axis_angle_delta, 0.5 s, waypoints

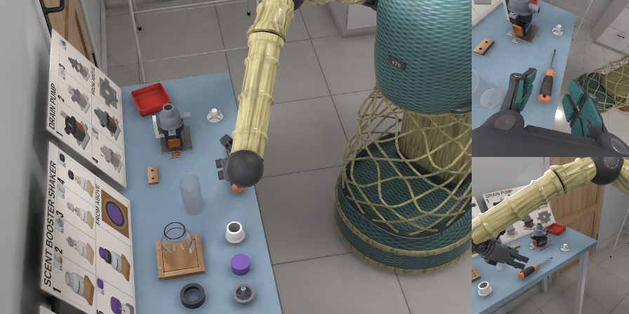R 818 -34 107, -37 -60 -71, -85 52 1, 60. Camera 1584 916 1433, -43 -53 -73, -73 68 -6

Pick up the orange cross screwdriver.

position: -0.6 -0.9 -2.8; rotation: -1.00 0.04 0.01 0.4; gripper: 5.0
